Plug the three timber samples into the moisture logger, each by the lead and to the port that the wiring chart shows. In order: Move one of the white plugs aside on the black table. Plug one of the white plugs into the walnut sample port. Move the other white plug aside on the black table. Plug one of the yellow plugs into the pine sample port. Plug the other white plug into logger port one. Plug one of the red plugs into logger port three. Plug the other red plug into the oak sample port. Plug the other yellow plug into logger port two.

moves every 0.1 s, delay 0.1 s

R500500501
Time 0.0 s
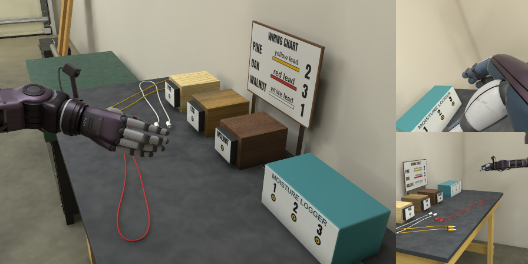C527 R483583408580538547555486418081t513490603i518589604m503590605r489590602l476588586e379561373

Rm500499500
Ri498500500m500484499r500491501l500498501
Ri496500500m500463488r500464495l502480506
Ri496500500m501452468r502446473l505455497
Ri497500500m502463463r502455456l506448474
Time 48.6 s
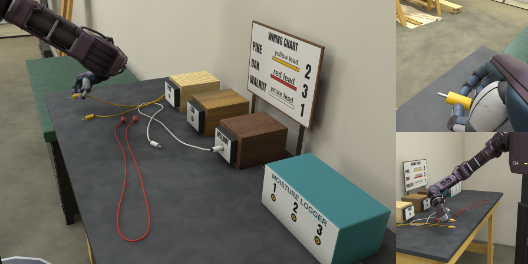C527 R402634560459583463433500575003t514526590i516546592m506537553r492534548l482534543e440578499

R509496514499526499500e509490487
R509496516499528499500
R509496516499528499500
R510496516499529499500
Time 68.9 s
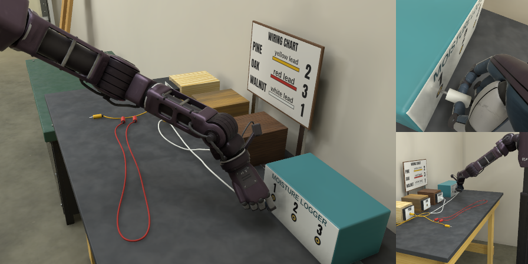C527 R542640427531589533539520410003t514528589i518548592m506538552r491536547l482535542e459579459

R504499505t503519489i503481487
R505499505i504481488
R505499504
R505499504
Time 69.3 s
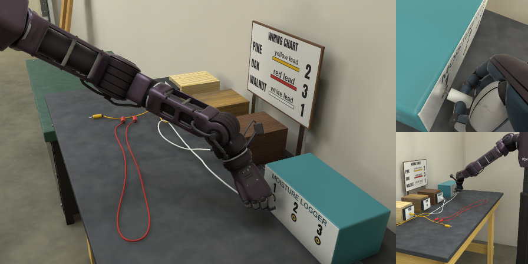C527 R544640428531589533539520410001t513529589i515549591m506537553r491536547l482535542e460578459

R505500505
R506500505
R506500506
R505500505
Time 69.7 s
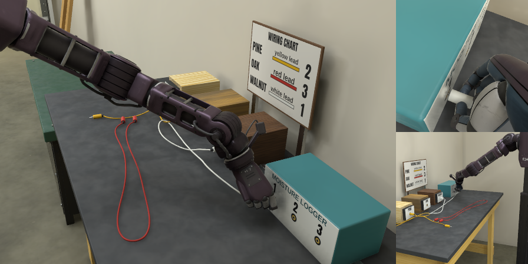C527 R545640428532589533538520410001t512529589i515549592m506537553r491536547l482535542e460578458

R505499505
R504500504
R501500502
R498500500
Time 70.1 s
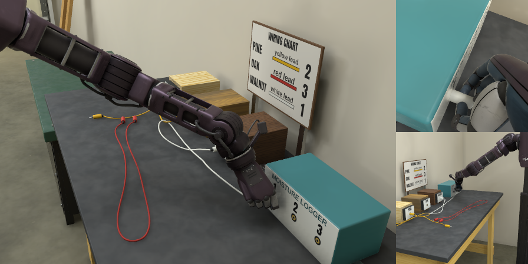C527 R545640429532589533538520410001t512529589i515549592m506537553r491536547l482535542e461578457

R496500499
R496499499
hold
R497499500t503515492i504484490m500501499
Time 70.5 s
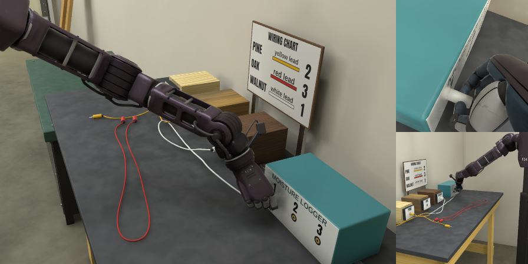C527 R545640428532589533539520410002t514529589i515548592m506537553r491536547l482535542e460578458

Rt502511495i503488493
Rt501509496i502489494
Rt501509496i502490495
Rt500504498i501496498
Rt500500499i499501500
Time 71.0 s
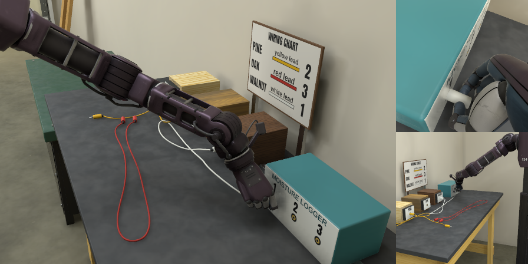C527 R545640428531589533539520410004t514527590i515549592m506538552r491536547l482535542e460578458

Rt500498500i499503500
Rt500496500i499504500
Rt499490500i499511499m500499504r500500501l500499501
Rm500499505r500498505l500498504
Rt500495500i499506499m500498507r500499504l500499503
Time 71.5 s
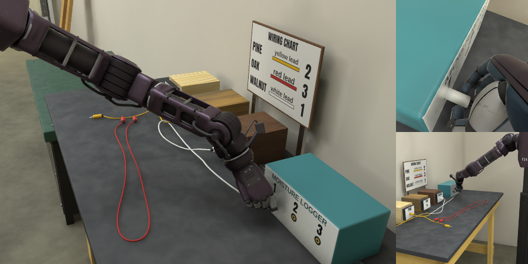C527 R544640428531589533539520410014t514521590i514557592m506538554r491536547l482534543e460578459

R499498500t501500501i500501500m500499506r500499506l501499505
R496490499
R492480498t500501500m500500503r500499504l501499503
R485474495r500500502
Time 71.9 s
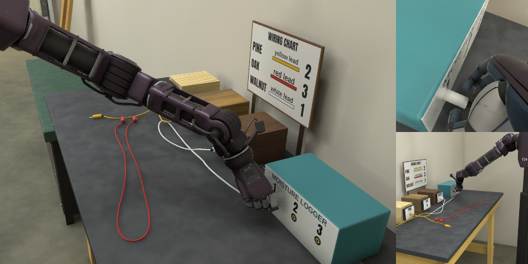C527 R544638428531589534539520410017t514519591i514560592m506536561r492534554l482533548e459578459

R479473492l500500501
R477477491r500500501l500500501
R480482492
R487490495
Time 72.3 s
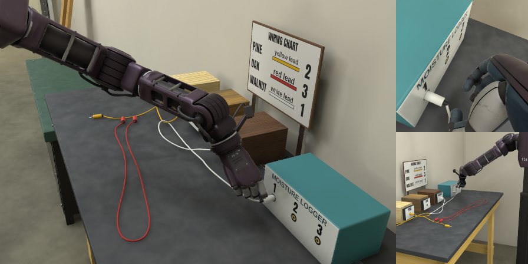C527 R536628425532589533539520410016t514519590i514560592m506536562r492534555l482533550e456576467

hold
hold
hold
R499499500
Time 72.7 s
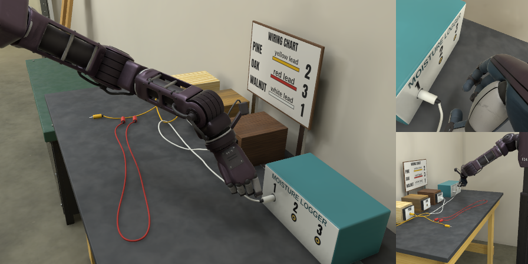C527 R534627424531589533539520410016t514519590i514560592m506536562r492534556l482532550e454576468

R495499503500498499500t500501500i500498499
R487499511499493498500t500505499i500495498m500500499r500500499l500501499
R476500521498487497500t500502500i500498499m499500500r500500499l500501500
R466499530498482496500t501505499i501495499m500500499r500500498l500500499
R460500536498478495500t500499501i500501501m500500501r500500501l500500501
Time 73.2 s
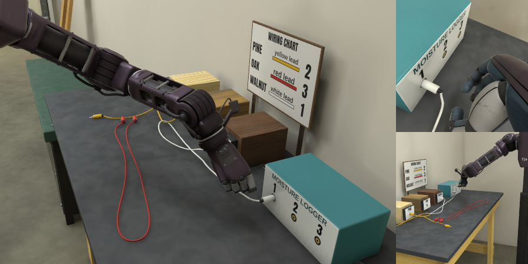C527 R529627428530589535547518414012t514522590i514556590m505536562r492534555l482533549e449578472

R457502538499475494500r500500501
R456505539499474493500
R455507539500474493500
R455510540501475493500
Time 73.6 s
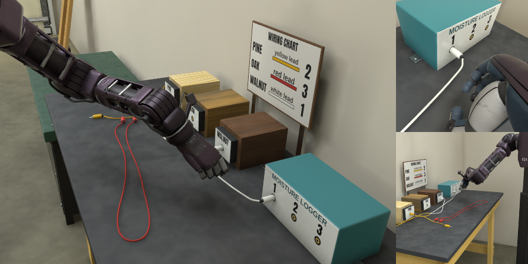C527 R512627443525587542574511434013t514521590i515557591m505536562r492534555l482533550e428587477

R457514539501475494500e447516491
R459516536501476495500e456508495
R463515532502479495500e467500501
R470512527503483496500e478495505
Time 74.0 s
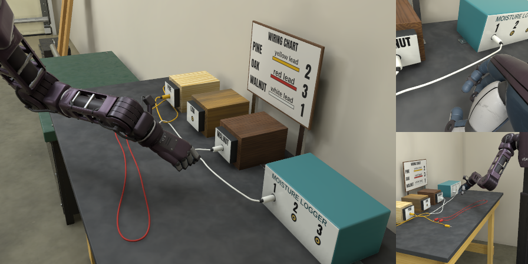C527 R495632459516586549593504463013t514521590i514557591m505536562r492534556l482533550e406593475

R477509521502486497500e486494506
R485506513501491498500e493495505
R492503506e497497502
Re500499501
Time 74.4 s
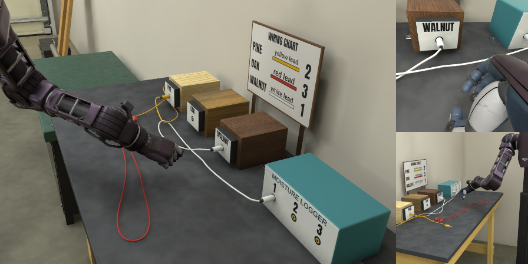C527 R485636468510584554598500482013t514521590i514557591m505536562r492534556l482533550e399591477

hold
hold
hold
R499499499500499500500 B506501508
